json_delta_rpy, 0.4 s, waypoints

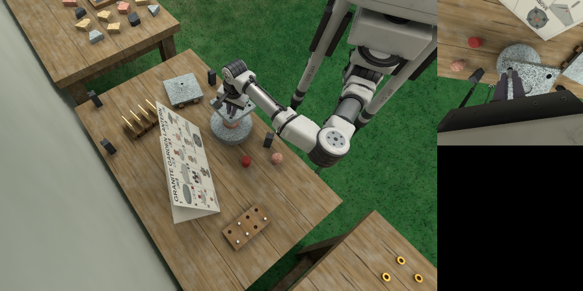R 449 -395 224, -1 0 -100, -8 -100 0, 11. Base. Camera 1000 -212 1042, -42 -18 -89, -40 92 0

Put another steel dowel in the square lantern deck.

{"arm": {"position": {"x": 0.9, "y": -0.3, "z": -11.4}, "grip": 0.00}, "base": {"forward": -0.1, "left": -0.2, "turn_left": 0.0}}
